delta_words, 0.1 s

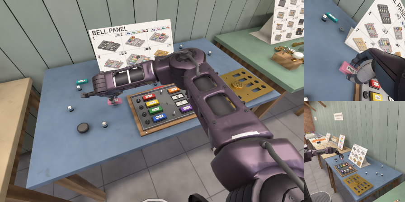R -171 488 428, 2 100 -1, -9 1 100, 19, tips 13 22 104, 21 53 106, 6 55 105, -8 35 47, -18 35 43. Base. Camera 557, 0 76 65, 100 0 0

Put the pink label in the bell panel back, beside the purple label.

R right 62 away 7 tipnear 1 ccw 2 tipright 1 close 14t502514496i498491497m500495498r500500500l500499501
